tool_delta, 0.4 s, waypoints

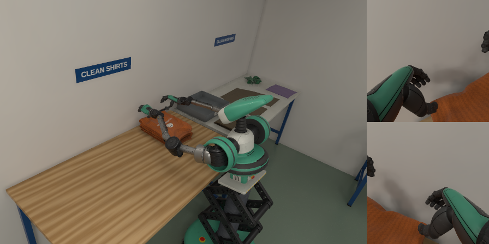R -42 1007 1930, -59 79 13, -65 -57 51, 52, tips 15 13 124, 21 80 126, 4 81 125, -13 81 122, -27 83 109. L -176 1009 1767, -26 80 54, 64 56 -53, 53, tips 15 -13 124, 21 -81 125, 4 -80 125, -13 -81 122, -28 -83 109. Base. Camera 1964, 6 51 86, 99 -11 0

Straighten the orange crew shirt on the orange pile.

R499491465518498496499t500500500i500500500m500500500l500500501 L497509465483498504501t500500500i500500500m500500500l500500500 B500500500
